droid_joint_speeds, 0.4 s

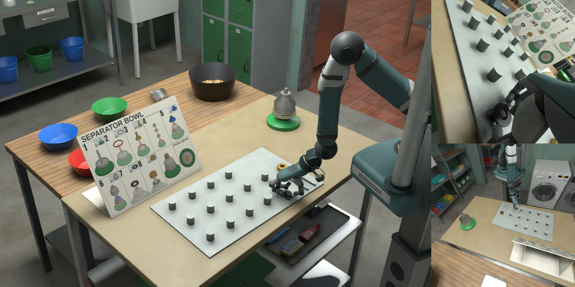R joints -54 43 139 -40 0, 282 326 14, 0 0 -100, 59 81 0, 29, tips 16 16 107, 16 77 107, 6 44 74. Torso joints 755. Base. Camera -883 1121 1158, 76 -34 -55, -41 -91 0

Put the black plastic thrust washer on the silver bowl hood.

[0.00, 0.00, 0.00, 0.00, 0.00, 0.80, 0.000, 0.006, 0.000, 0.000, -0.011, 0.000, 0.000, 0.000, 0.000, 0.000, 0.000, 0.000, 0.000]
